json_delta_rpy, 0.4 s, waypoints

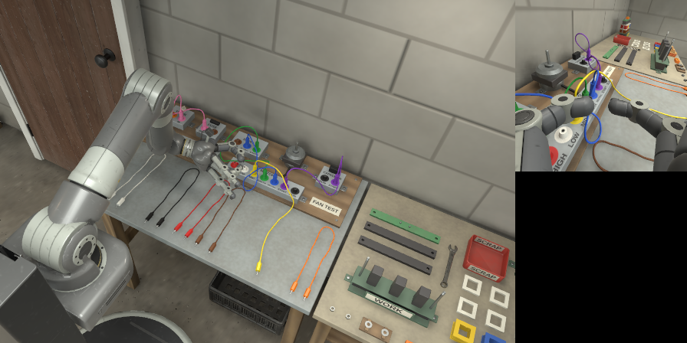R 668 -122 135, 33 -92 -22, -93 -36 9, 17, tips 0 -21 158, 30 125 157, 0 19 160, -30 124 157. Base. Camera -219 -559 1289, 59 25 -77, 46 -89 6

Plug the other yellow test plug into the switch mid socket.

{"arm": {"position": {"x": -96.1, "y": -75.9, "z": 0.5}, "rotation": {"roll": 14.6, "pitch": 12.7, "yaw": 16.2}, "thumb": {"thumb_x": 0.0, "thumb_y": 0.2, "thumb_z": 0.0}, "index": {"index_x": 0.0, "index_y": -0.6, "index_z": 0.4}, "middle": {"middle_x": 0.0, "middle_y": 0.5, "middle_z": 0.1}, "ring": {"ring_x": 0.0, "ring_y": 0.4, "ring_z": -0.3}}}
